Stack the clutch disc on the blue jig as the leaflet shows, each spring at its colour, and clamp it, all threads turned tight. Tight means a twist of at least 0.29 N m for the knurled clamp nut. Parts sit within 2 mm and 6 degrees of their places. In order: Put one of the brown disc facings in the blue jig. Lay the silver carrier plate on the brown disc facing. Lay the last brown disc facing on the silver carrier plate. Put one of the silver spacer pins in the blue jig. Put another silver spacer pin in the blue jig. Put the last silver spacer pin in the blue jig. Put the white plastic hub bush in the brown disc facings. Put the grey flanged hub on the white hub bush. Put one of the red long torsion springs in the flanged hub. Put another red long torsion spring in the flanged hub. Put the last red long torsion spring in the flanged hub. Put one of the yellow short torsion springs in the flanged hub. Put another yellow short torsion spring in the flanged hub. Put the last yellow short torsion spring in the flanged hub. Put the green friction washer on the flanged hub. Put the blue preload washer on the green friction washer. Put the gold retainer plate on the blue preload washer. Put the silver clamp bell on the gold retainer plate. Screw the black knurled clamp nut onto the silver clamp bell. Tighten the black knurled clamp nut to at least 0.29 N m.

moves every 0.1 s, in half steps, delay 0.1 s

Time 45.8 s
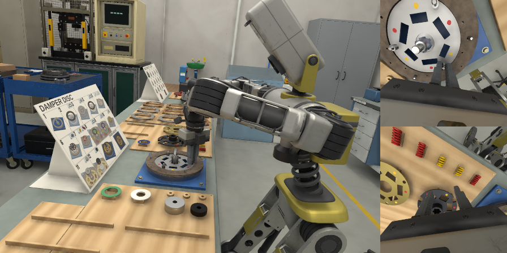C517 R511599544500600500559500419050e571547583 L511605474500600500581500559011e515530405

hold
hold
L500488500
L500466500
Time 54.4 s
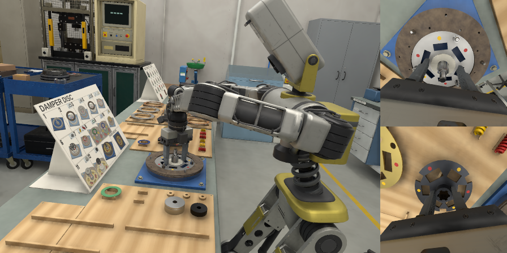C517 R490608541500600500559500419038e552553577 L495605475500600500580500560068e515533408

R506456435500482500500 L466426459500512500500
R506456404502474501500 L445454434500518500500e502482453
R508456395500474500500 L431488417501518498500e498500449
R510458397500474500500 L423516411500518500500e496518448
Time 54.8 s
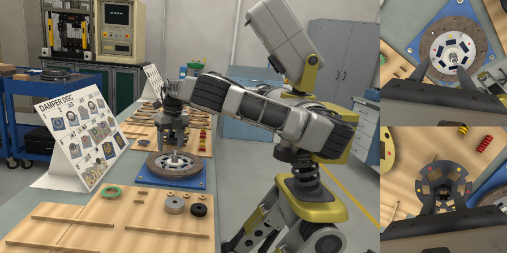C517 R491600529500600500568500427038e546552574 L489591468500600500585500553068e515527401

R508460398500474500500 L423532411500518500500e496528455
R510462397500472500500e440486451 L425540412500518500500
R509464394498472499500 L425542412499518502500
R509472394500474500500 L426542411499520502500
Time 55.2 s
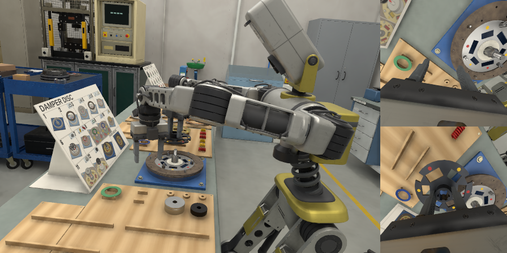C517 R493592506500600500581500442038e533551564 L472596449501600501591499541068e515532391

R511484392499474502500e443482427 L426540411500520500500
R508494398499474502500e452474432 L431538420500518500500
R508498411500474500500e460482436 L444534436499518502500
R507500438498480499500e474494453 L463524457499514502500
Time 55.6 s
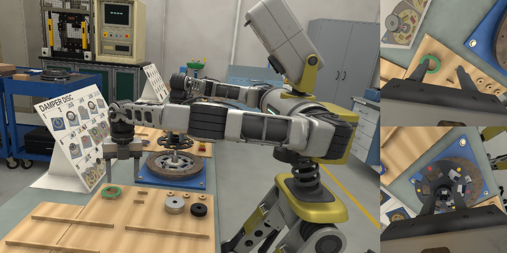C517 R495588483500600500591500459038e521547549 L456605430501600501596499528068e514540388

R503500471498490499500 L484510482
hold
R500496503 L500498503
hold
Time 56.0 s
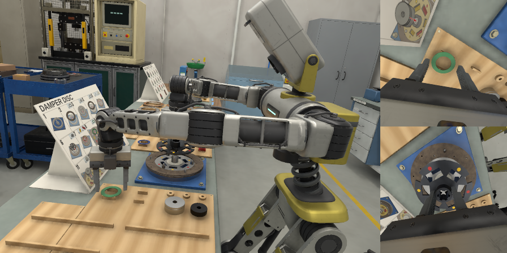C517 R495589475501600500595499468038e517546543 L451608424501600500598499522068e513544390

hold
hold
hold
R500510500
R500524500
